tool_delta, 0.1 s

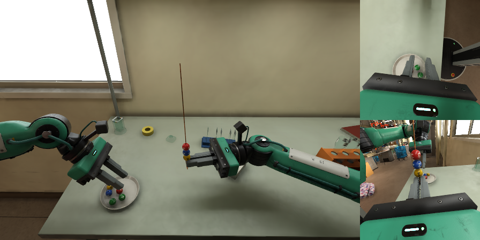R 29 372 329, -99 4 -17, -17 -4 99, 4. L -165 405 293, 60 79 -5, -4 -3 -100, 27. Base. Head 1 35. Camera 501, 0 57 82, 100 0 0

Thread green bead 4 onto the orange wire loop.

R500500500500500500496 L477504506506485503500 B500500500 E501500
